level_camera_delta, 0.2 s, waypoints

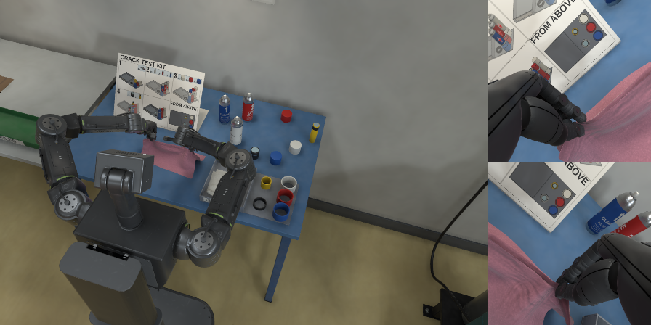R -149 1266 1095, 0 100 0, 29 0 96, 0, tips 13 33 105, 18 42 105, 3 41 105, -11 38 102, -23 40 92. L -326 1267 1149, 0 100 0, -29 0 -96, 0, tips 13 -31 105, 22 -40 105, 4 -41 105, -10 -38 102, -23 -40 92. Base. Camera 1356, 5 78 63, 100 -6 0

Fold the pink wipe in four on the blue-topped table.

R511459539500499500500t502518493i499490496m500496498r500501500l500500500 L510457539500499500500t501483494i494509496m500504498r500500500l500500500 B500500500
